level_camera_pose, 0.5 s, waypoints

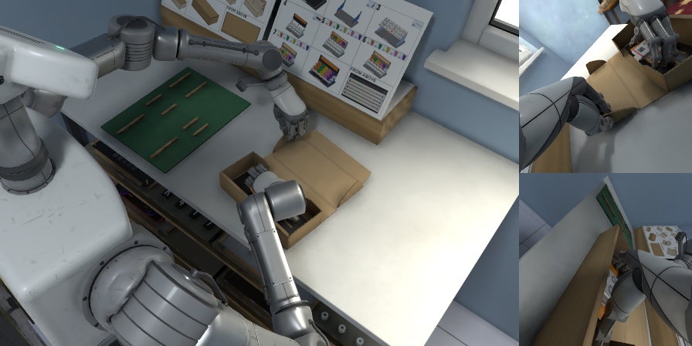R 52 1069 786, 30 91 28, -61 -5 79, 104, tips 6 -32 122, 24 132 121, 7 132 123, -12 133 118. L 96 1030 990, 6 100 5, -68 0 73, 0, tips 17 -42 134, 25 -57 135, 7 -58 135, -11 -54 131. Base. Camera 1854, 1 77 64, 100 -1 0
R513767446530591528439495579104t500500500i500500500m500500500r500500500 L524757498506600505432500573000t500500500i500500500m500500500r500500500 B500500500

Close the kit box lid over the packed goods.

R513768446529591528439495579104t500503503i502498501 L518746493532590529433500574000t501486495i498507496m499503498r500501500
